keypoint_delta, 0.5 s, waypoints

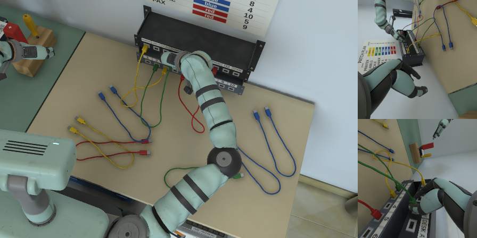R 10 1015 688, 14 85 51, -93 -7 37, 5, tips 13 26 104, 14 50 105, 6 38 55. L -402 975 692, 0 74 67, -100 0 1, 13, tips 13 -21 104, 13 -58 105, 6 -36 62. Base. Camera 1219, 3 91 42, 100 -3 0

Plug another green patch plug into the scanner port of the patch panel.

R501500505496499502506500498t501507498i500492497m500500500 L500500500504500500495500500t500500500i500500500m500500500 B500500500
